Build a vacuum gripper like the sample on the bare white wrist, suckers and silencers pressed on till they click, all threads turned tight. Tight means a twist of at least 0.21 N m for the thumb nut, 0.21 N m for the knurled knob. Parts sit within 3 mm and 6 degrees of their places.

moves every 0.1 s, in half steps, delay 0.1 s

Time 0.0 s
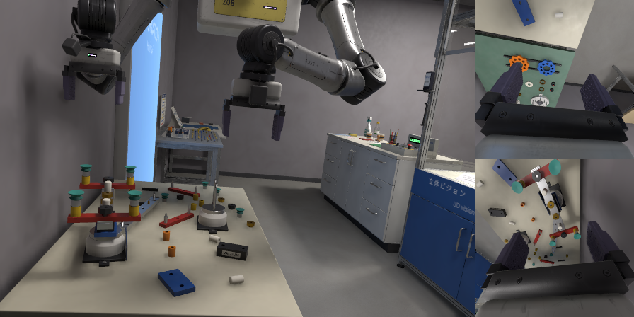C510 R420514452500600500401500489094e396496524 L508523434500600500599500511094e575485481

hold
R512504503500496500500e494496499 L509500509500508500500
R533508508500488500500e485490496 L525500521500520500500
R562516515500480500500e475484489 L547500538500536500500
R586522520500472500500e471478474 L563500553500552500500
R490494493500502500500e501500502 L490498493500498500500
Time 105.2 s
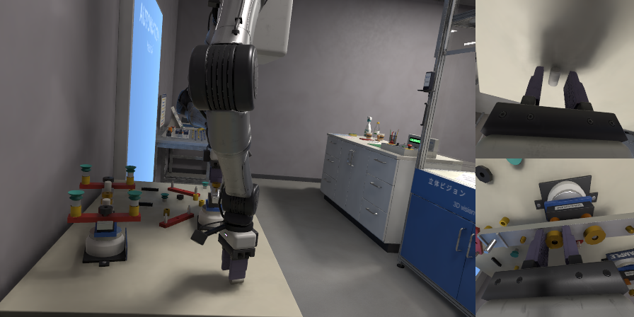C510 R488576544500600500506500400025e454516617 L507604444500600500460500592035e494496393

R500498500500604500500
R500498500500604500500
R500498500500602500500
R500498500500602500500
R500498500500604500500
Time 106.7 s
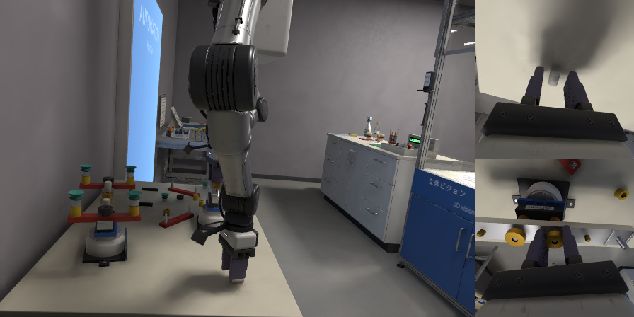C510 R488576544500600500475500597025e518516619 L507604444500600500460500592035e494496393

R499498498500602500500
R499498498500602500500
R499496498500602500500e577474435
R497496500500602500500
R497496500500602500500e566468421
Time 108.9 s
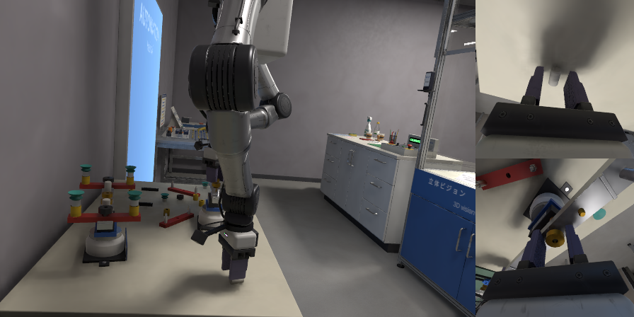C510 R488575544500600500545500589034e536511608 L507604444500600500460500592035e494496393

R500500500499398498500
R498500501499398498500
R500500500500398500500
R500500500500396500500
R500500500500396497500e414512525
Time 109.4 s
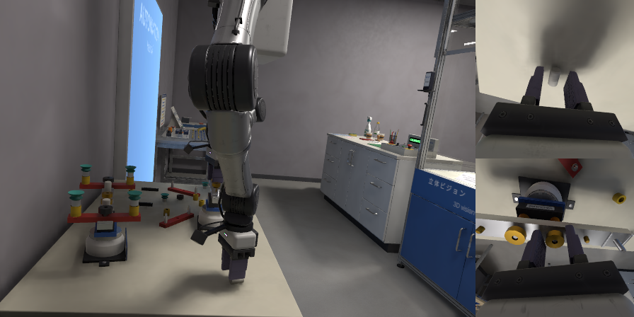C510 R488576544499600500451500587034e514517621 L507604444500600500460500592035e494496393

R498500501502398499500
R500500500500398500500
R502500499499398498500
R499500498499398498500
R497500500500398500500
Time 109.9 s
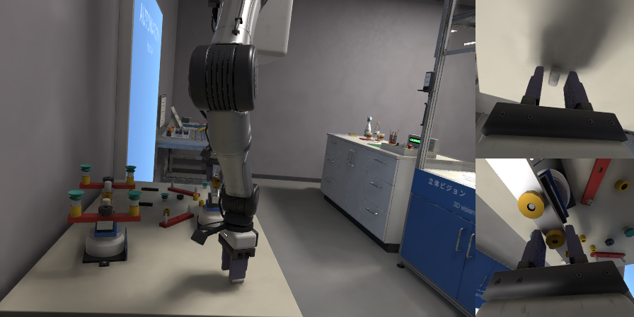C510 R488576544500600500400500508034e492519625 L507604444500600500460500592035e494496393

R500500500500396500500e419498494
R500500500502396499500
R498500501502398499500
R502500499499398498500
R502500499499398498500
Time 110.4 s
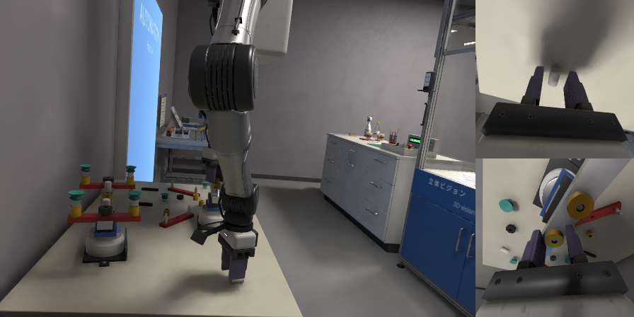C510 R488576545500600501446500416034e468518623 L507604444500600500460500592035e494496393

R499500498500398500500
R499500498500398500500
R500500500502396499500
R500498500502396499500
R500498500500398500500e422482450
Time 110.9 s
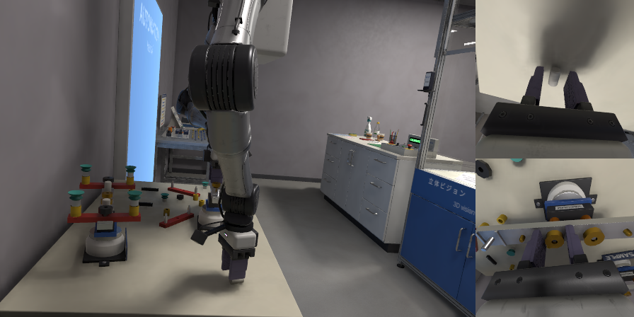C510 R488576544500600500531500405034e452516616 L507604444500600500460500592035e494496393

R500500500499406498500
R497500500502442499500
R500500500502480499500
R503500500
R501500502500500500466
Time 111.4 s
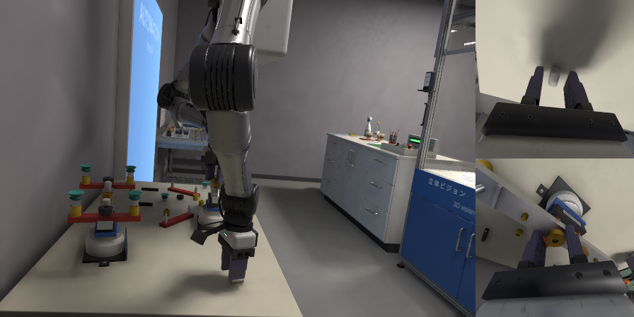C510 R488576544500600500583500444034e438512606 L507604444500600500460500592035e494496393

hold
hold
hold
hold
hold
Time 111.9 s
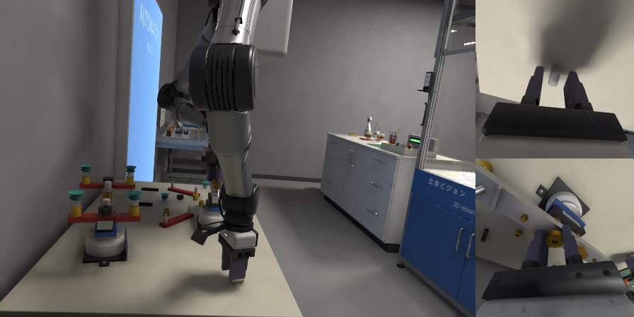C510 R488576544500600500583500444025e438512606 L507604444500600500460500592035e494496393

R500500500500508500500
R499500498500544500500
R499500498500582500500
R499500498500598500500
R499500498500602500500
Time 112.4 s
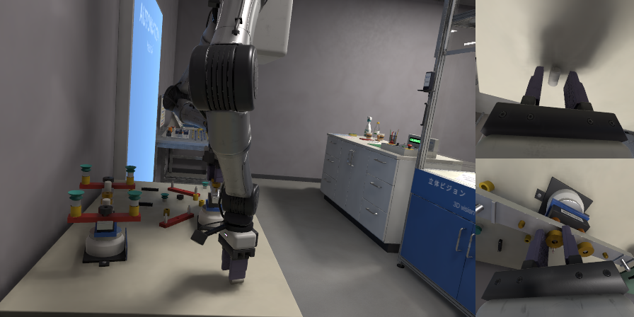C510 R488576544500600500561500421025e444514611 L507604444500600500460500592035e494496393

R499500498500602500500
R499500498500602500500
R499500498500602500500
R499500498500602500500
R500500500500602500500
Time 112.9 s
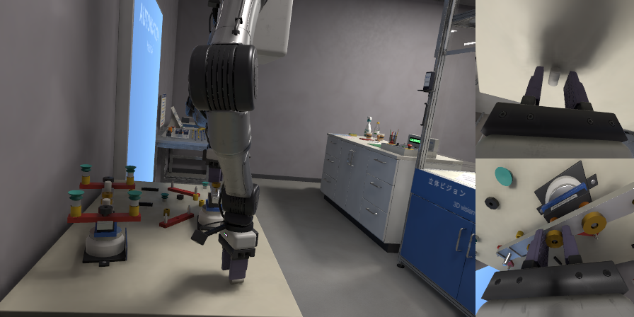C510 R488576544500600500469500405025e464518622 L507604444500600500460500592035e494496393

R500500500500600500500
R500500500500600500500
R500500500501602502500
R500500500501602502500
R500500500500602500500
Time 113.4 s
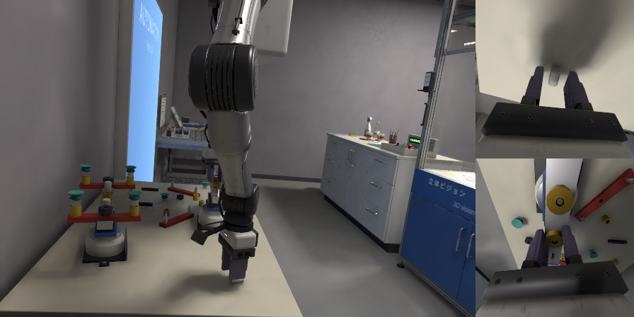C510 R488576544500600500404500472025e485519625 L507604444500600500460500592035e494496393

R500498500500602500500e568496495
R500498500500600500500
R500498500500600500500
R500498500500602500500
R500498500501602502500
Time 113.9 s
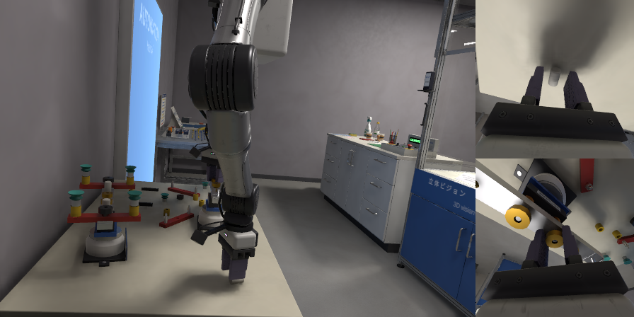C510 R488576544500600500429500570025e510517622 L507604444500600500460500592035e494496393

R500498500501602502500
R500498500500602500500e578486464
R500498500500602500500
R500498500500602500500
R500498500500594500500e570478447
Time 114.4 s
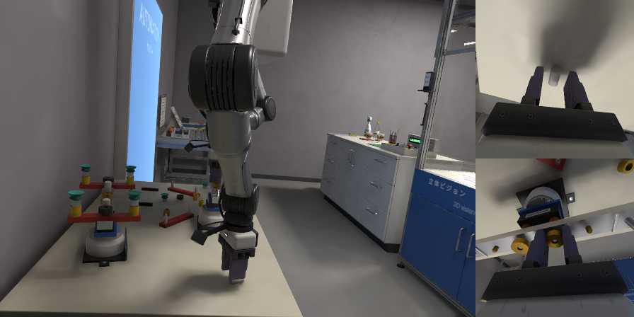C510 R488576544500600500508500600025e527514614 L507604444500600500460500592035e494496393

R500498500500558500500
R500498500500524500500
hold
hold
R500498500500502500513
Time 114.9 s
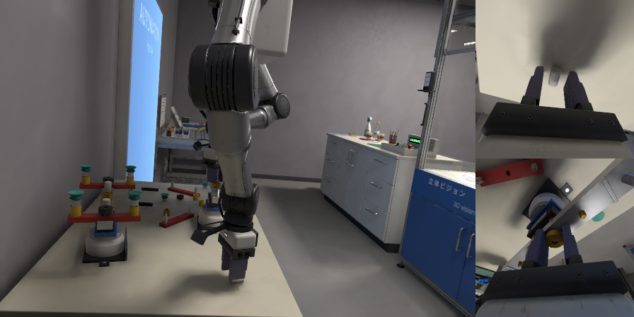C510 R488576544500600500550500587025e537511607 L507604444500600500460500592035e494496393

hold
hold
hold
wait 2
R500498500500500500497
R500480500500496500500
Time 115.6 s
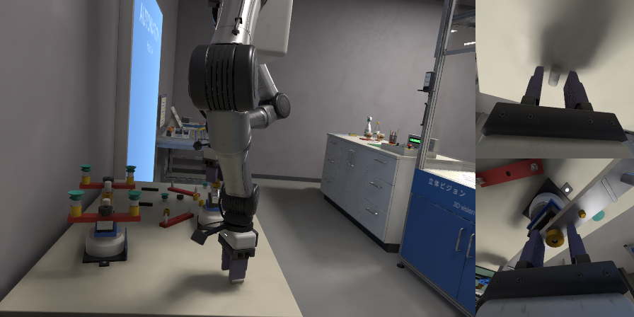C510 R488575544500600500551500586038e537511607 L507604444500600500460500592035e494496393

R500460500500490500500
R501448504500474500500
R502448513500458500500
R504464529500446500500e461498562
R505486545500438500500e449492581
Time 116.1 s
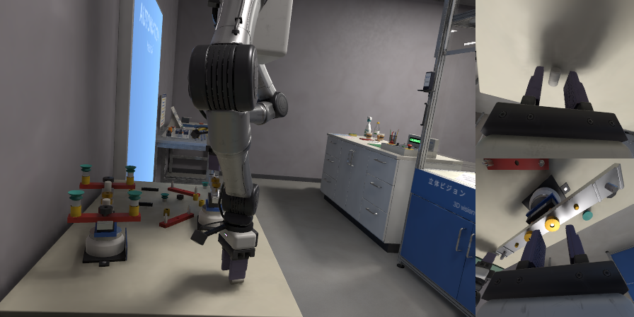C510 R488564546500600500529500596035e536510612 L507604444500600500460500592035e494496393

R506502557500434500500e445484588
R509510560500434500500e442476588
R511514563500436500500e441470586
R509516565500436500500e441464582
R509516565502434499500
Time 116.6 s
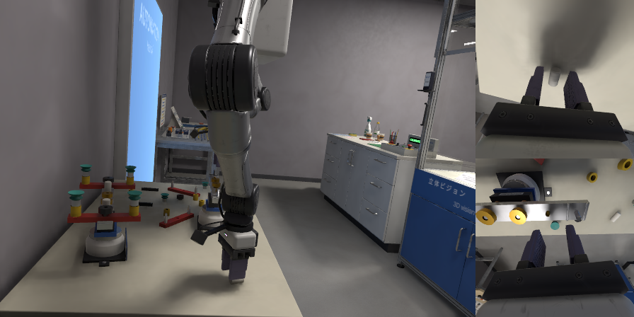C510 R491565562500600500468500595035e521505635 L507604444500600500460500592035e494496393

R509518565502434499500
R509518565500436500500
R509516565500436500500
R509516565500434500500
R509516565500434500500
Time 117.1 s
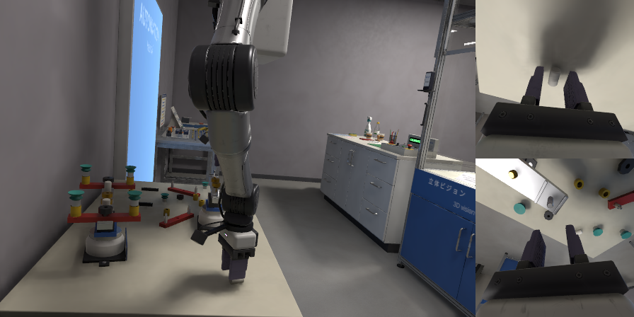C510 R493570580500600500418499558035e506493653 L507604444500600500460500592035e494496393

R509516565500436500500
R509518565499436498500
R509518565499434498500
R509516565502434499500
R510518562500436500500
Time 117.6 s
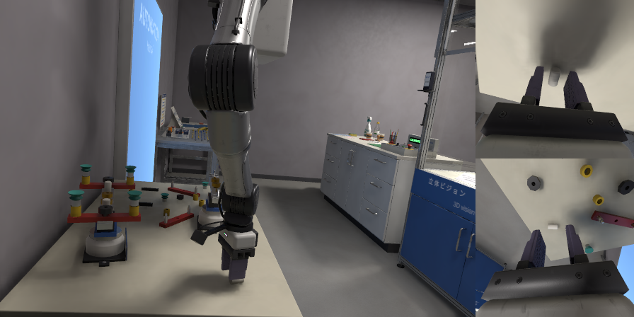C510 R496575598500600500400500498035e495481663 L507604444500600500460500592035e494496393

R509524557500436500500
R507530551500434500500
R506538543500434500500
R504550534500436500500
R504558526500436500500
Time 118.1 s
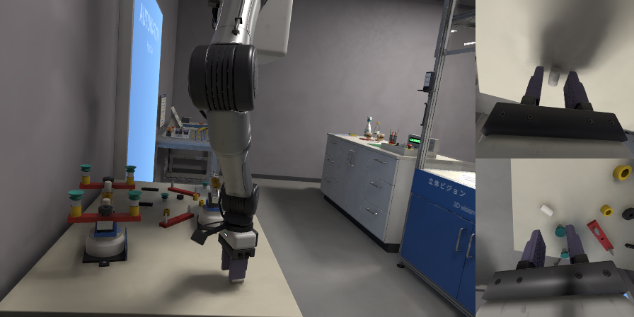C510 R498585613500600500423500436035e489477666 L507604444500600500460500592035e494496393

R503566518500434500500
R501572509500436500500
R500564503500448500500
R500550500500460500500
R501532502502476499500
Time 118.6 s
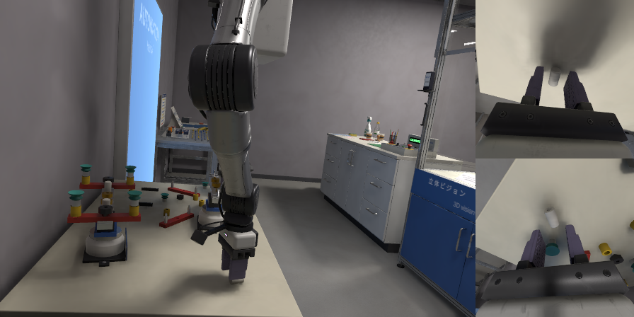C510 R498601615500600500463500407035e487486660 L507604444500600500460500592035e494496393

R500516500502488499500
hold
R500500500
hold
hold
R500510500 L498512501
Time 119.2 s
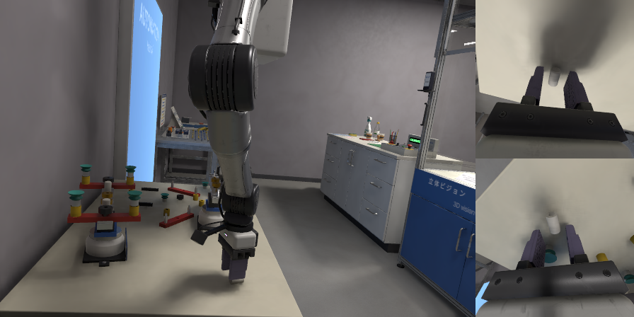C510 R498604615500600500472500404035e486490658 L507604444500600500460500592035e494496393

R500522500 L498522501
R499526498 L498524501e490516514
R499522498 L500522500500498500500
R500516500 L498516501
R501508502500500500465 L500508500500500500465
